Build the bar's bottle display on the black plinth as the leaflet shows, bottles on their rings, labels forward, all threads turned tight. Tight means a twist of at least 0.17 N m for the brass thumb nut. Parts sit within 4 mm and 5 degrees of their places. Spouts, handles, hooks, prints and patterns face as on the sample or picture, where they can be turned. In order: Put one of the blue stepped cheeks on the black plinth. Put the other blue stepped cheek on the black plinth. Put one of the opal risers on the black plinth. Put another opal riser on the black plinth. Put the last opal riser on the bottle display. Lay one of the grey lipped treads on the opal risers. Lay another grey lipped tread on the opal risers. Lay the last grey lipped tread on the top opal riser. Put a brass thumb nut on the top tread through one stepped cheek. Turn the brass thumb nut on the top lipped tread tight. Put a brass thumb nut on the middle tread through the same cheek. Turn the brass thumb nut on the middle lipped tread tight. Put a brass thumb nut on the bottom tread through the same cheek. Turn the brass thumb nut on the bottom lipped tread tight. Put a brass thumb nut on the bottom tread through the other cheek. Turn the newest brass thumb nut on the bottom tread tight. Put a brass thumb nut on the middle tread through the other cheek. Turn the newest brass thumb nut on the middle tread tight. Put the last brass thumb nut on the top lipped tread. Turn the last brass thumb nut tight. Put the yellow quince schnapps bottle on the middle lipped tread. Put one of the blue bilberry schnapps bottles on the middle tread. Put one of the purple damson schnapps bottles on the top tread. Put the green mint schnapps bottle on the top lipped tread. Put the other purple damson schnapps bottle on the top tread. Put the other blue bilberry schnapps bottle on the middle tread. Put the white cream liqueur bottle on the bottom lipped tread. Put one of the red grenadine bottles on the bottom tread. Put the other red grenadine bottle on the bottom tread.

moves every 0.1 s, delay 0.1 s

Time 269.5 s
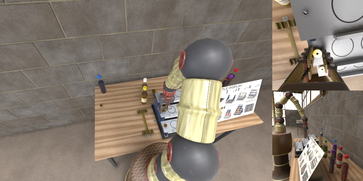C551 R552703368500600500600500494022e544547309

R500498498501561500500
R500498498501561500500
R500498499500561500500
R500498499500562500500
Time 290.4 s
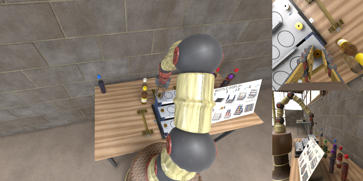C551 R547687392500600500415500552022e541547314

R500500500500561500500
R500500500501562500500
R500500500501562500500
R501500500501562500500
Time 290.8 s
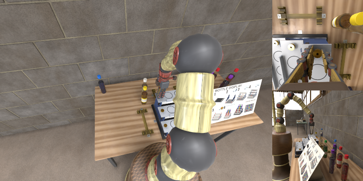C551 R547687392500600500487501599022e541547315

R501500500501562500500
R501500500501562500500
R501500499501562500500
R501500499501562500500
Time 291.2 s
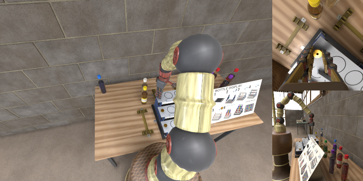C551 R547687392500600499569500572022e541547315

R501500499501562500500
R501500499501562499500
R501500499501562499500
R501500498501562500500
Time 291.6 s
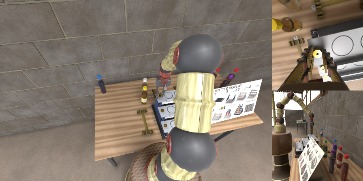C551 R547688392500600500600500491022e541547314

R501500498500563500500
R501500498500563499500
R501500498500562499500
R500500498500562500500
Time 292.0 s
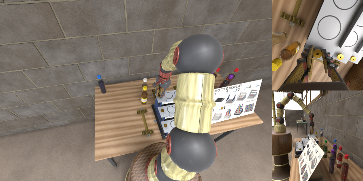C551 R547688391500600500554500416022e541547314

R500500498500562500500
R500500498500562499500
R500499498500562499500
R500500498501562500500
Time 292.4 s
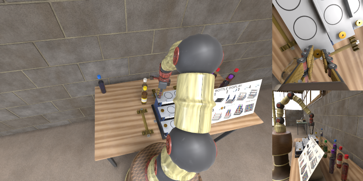C551 R547688391500600500468500405022e541547314

R499500498501562500500
R499499498500561500500
R499499499500557500500
R499499499500537500500
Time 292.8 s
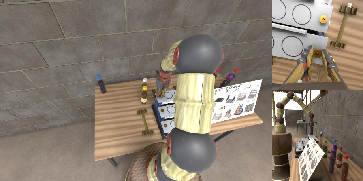C551 R547688391500600500406500465022e541547314

R499499499500514500500
hold
hold
R500500499500500500511
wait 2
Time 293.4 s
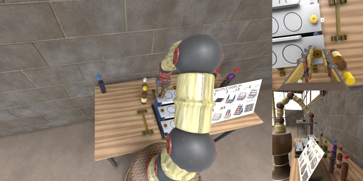C551 R547688391500600500401500487022e541547314

hold
hold
hold
R499497498500496500500
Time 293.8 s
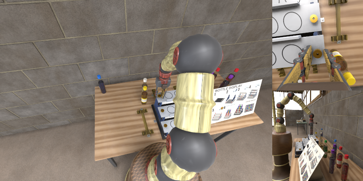C551 R547688391500600499401500487033e541548314

R500497498500475500500
R500498498500452500500
R500498498500441500500
R500498498500439500500
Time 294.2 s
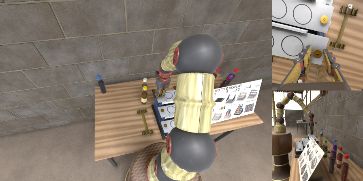C551 R547688391500600499417500444033e541547314

R500498499500439500500
R501498499500439500500
R501498499500439500500
R500499499500439500500
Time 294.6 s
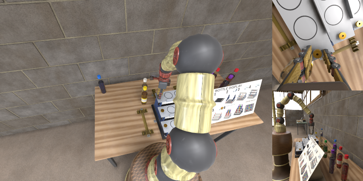C551 R547688391500600499492499400033e541547314

R500499499500439500500
R500498499500438500500
R500498499500438500500
R500498499500439500500
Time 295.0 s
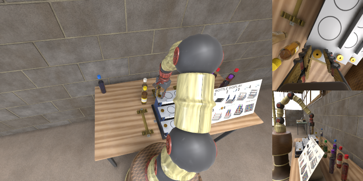C551 R547688391500600500573500432033e541547314

R500498499500439500500
R500498499500439500500
R499499499500439500500
R499499499500439500500
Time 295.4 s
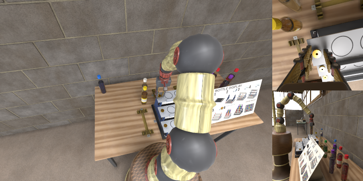C551 R548688391500600500599500515033e541547314

R499498499500439499500
R499498499500439499500
R499498499500438500500
R499498499500438500500
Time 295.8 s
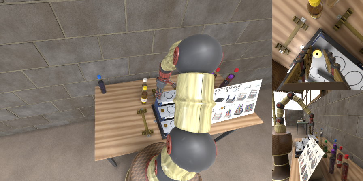C551 R547688392501600500550500587033e541547314

R499498499500439500500
R499498498500443500479
R499498498500464500500
R499498498500486500500
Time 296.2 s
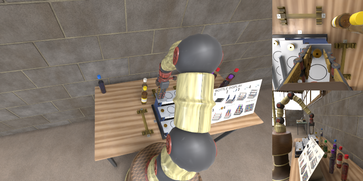C551 R547688392500600500469500595033e541547314

hold
R500499499
hold
hold
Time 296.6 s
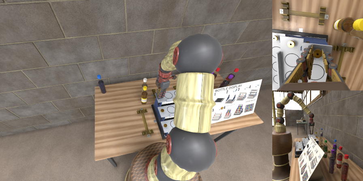C551 R547688392500600499464501593023e541547314

hold
hold
hold
R500498499500504500500
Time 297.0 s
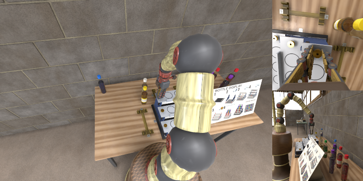C551 R547688392500600499464501593022e541547314

R500498499500525500500
R500498499501548500500
R500498499501559499500
R501498499500561499500
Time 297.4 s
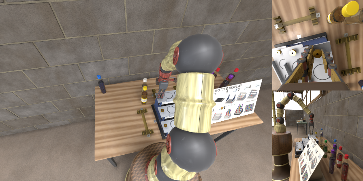C551 R547688392500600500510500599022e541547314

R501498499500561500500
R501498499501561500500
R501498499501561500500
R501498499501562500500
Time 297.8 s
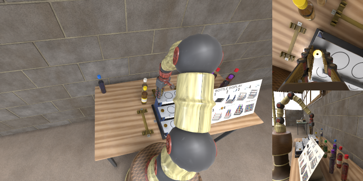C551 R547688391500600499584500555022e541547314

R501498499501562500500
R501498498501561500500
R501498498501561500500
R501498498500561500500
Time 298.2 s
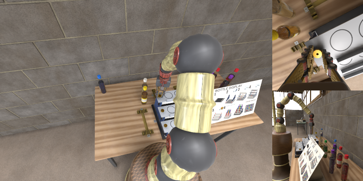C551 R547688391500600500591500458022e542547314

R501498498500561500500
R501498498500562499500
R500498498500562500500
R500498498500561500500
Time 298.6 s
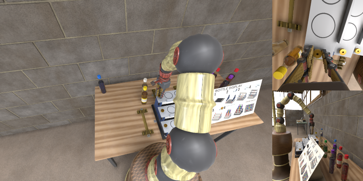C551 R547688391500600500534500406022e542547314

R500498498500561499500
R500498498500561500500
R500498498500561500500
R500498498500562500500
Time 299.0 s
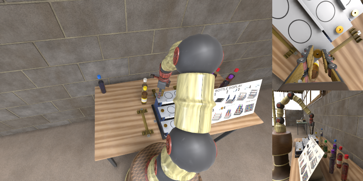C551 R547688391500600500448500415022e541547314

R500498498500562500500
R499498498500557500500
R500498498500536500500
R500498498500514500500
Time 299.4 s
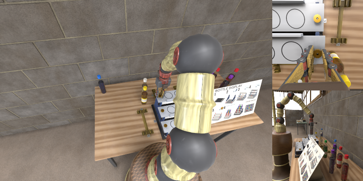C551 R547688391500600500402500482022e541547314

hold
hold
R500498498500499499511
hold
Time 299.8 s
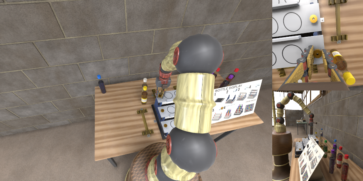C551 R547688391500600500401500488022e541547314

hold
R500498498500500500500
hold
hold
hold
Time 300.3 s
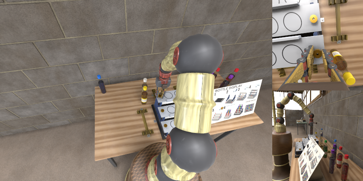C551 R547688391500600500401500487022e541547314

hold
hold
hold
R499498499500496500500
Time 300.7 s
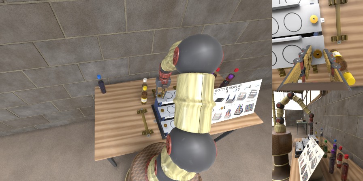C551 R547688391500600499401500487033e541547314

R499498499500475500500
R500498499500452500500
R501499498500441500500
R501499498500439500500
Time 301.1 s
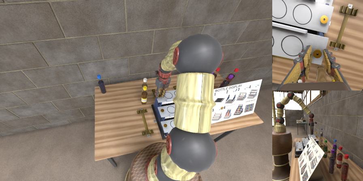C551 R547688391500600499424500435033e541547314

R500498498500439500500
R500498499500439500500
R500498499500439500500
R500498499500438500500
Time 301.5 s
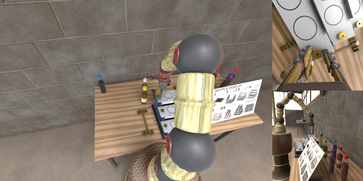C551 R547688391500600500492500400033e541547314

R500498499500438500500
R500498499500439500500
R500499499500439500500
R500499499500439500500
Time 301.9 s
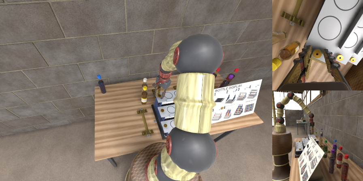C551 R547688391500600500573500432033e541547314

R500498499500439500500
R500498499500439500500
R500498499500439499500
R499498499500439499500
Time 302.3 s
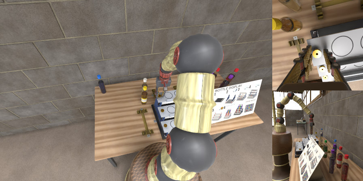C551 R547688391500600500599500515033e541547314

R499498499500439500500
R499498499500438500500
R499499499500438500500
R499499499500439500500
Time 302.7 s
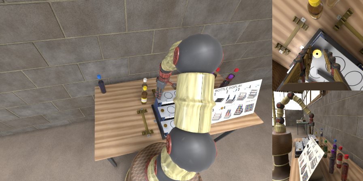C551 R547688392500600500550500587033e541547314

R499498499500439500500
R499498498500443499479
R499498498500464499500
R499498498500486500500
